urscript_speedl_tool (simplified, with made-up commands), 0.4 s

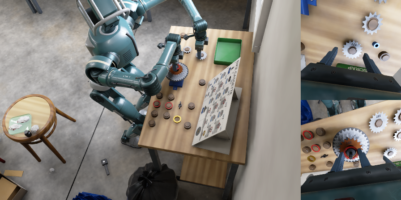R -29 1321 1060, 0 100 0, 24 0 97, 41. L 124 1404 1222, 1 100 -1, 24 0 97, 79. Base. Camera 1462, -11 84 53, 99 13 0

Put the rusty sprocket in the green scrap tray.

right: speedl(in_tool([0.010, -0.075, -0.151, 0.00, 0.00, 0.00]), a=5)
right: rq_move(182)
left: speedl(in_tool([0.085, -0.152, -0.188, 0.00, 0.00, 0.00]), a=5)
left: rq_move(51)
set_base([0.000, 0.000, 0.000])
